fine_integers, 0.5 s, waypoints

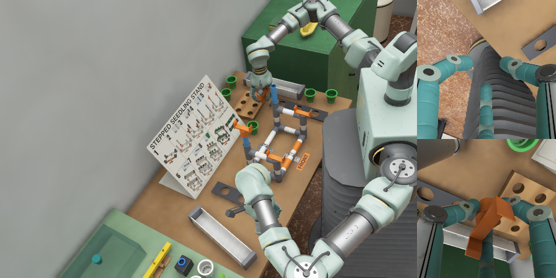R 439 -389 124, 0 0 -100, 88 -48 0, 24, tips 0 -18 147, 18 10 146, -19 11 146. L 413 238 201, -2 0 -100, 80 -60 -2, 40, tips 0 28 146, 24 -14 147, -24 -14 147. Base. Camera 287 826 1329, 23 -62 -75, -97 -12 -20
43884,-38946,12415,-26984,-16058,-89,2433,0,-1797,14671,1806,1025,14610,-1863,1125,14645,41268,23824,20065,-28059,-13981,339,3981,0,2784,14634,2448,-1368,14689,-2382,-1440,14661,0,0,0

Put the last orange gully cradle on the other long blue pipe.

39112,-38832,29789,-30234,-8384,65,936,0,-842,14265,757,468,14147,-705,450,14118,41264,23829,20060,-28056,-13983,336,3968,0,2739,14637,2443,-1354,14693,-2388,-1454,14656,3,0,1
